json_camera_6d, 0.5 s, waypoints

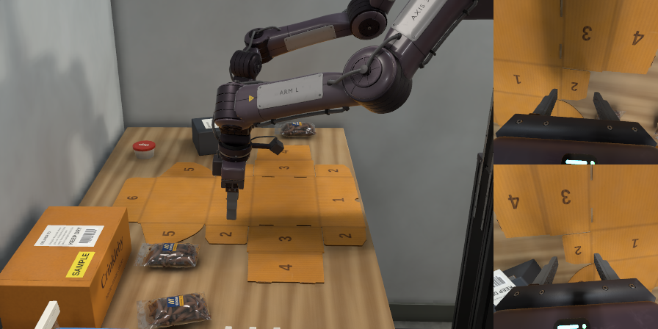R -14 -66 1645, -6 93 35, -5 35 -94, 69. L -31 86 1320, -4 87 50, -4 49 -87, 69. Base. Camera 1501, -2 -91 -42
{"right": {"position": [-0.014, -0.066, 1.645], "rotation": [0.997, 0.072, -0.031, -0.054, 0.348, -0.936], "gripper": 0.069}, "left": {"position": [-0.031, 0.086, 1.320], "rotation": [0.998, 0.060, -0.015, -0.042, 0.495, -0.868], "gripper": 0.069}, "base": [0.000, 0.000, 0.000]}

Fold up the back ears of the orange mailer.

{"right": {"position": [-0.013, 0.002, 1.674], "rotation": [0.999, 0.009, -0.046, -0.046, 0.365, -0.930], "gripper": 0.069}, "left": {"position": [-0.029, 0.153, 1.353], "rotation": [0.999, 0.005, -0.049, -0.046, 0.480, -0.876], "gripper": 0.069}, "base": [0.000, 0.000, 0.000]}
